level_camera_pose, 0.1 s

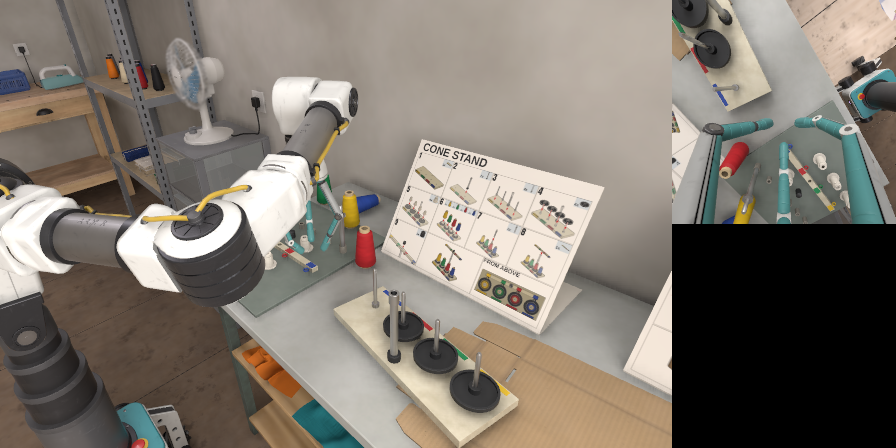R -80 473 743, -1 100 -1, -92 0 40, 38, tips 0 -25 199, 22 13 200, -22 13 200. Base. Camera 630, -3 50 87, 100 6 0
R480618436499600499408500540038t500500500i500500500m500500500 B500500500

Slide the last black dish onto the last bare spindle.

R466622446498600499408499540038t500501499m501501500
